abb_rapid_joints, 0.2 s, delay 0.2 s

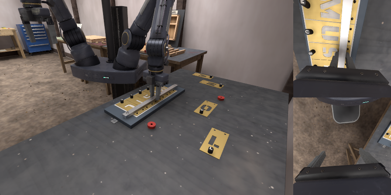R joints -34 14 -5 100 -17 76 34, 382 -98 279, 0 0 -100, 0 100 0, 110. L joints 54 21 22 122 -46 35 -22, 314 395 37, 0 1 -100, 42 91 0, 22. Torso joints 542. Base. Camera 920 524 372, -84 -24 -48, -27 96 0
T_ROB_R: MoveAbsJ [-33.6,14.4,-4.7,99.8,-16.8,76.5,34.4], vmax, fine, tool0;
T_ROB_R: g_MoveTo 110.0;
T_ROB_L: MoveAbsJ [53.7,21.0,21.9,121.8,-45.6,35.4,-21.9], vmax, fine, tool0;
T_ROB_L: g_MoveTo 21.5;
Set_torso [541.7];
Set_base [0.0,0.0,0.0];

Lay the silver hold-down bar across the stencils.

T_ROB_L: MoveAbsJ [53.8,21.3,21.7,121.8,-45.8,35.1,-21.7], vmax, fine, tool0;
T_ROB_L: g_MoveTo 31.6;
Set_base [0.0,0.1,0.0];
